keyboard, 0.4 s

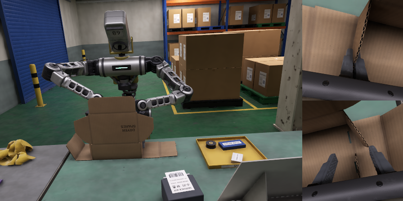R -311 517 1010, -7 92 -38, -100 -6 3, 65. L -75 559 1002, -1 95 -31, -100 0 3, 2. Base. Camera 587, -2 30 95, 100 5 0

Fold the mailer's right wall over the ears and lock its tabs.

R> d2 r19 s3 k2 j1 L> r3 s2 x2
